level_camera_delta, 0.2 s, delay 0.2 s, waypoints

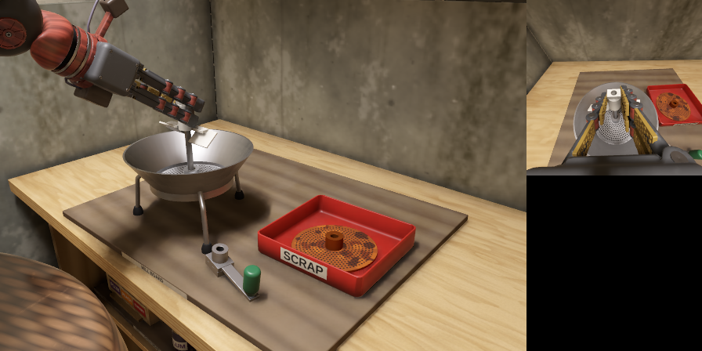R -130 193 702, 56 55 62, 74 0 -67, 25. Camera 405, -1 40 91, 100 2 0

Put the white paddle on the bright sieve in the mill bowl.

R500543501499499500488
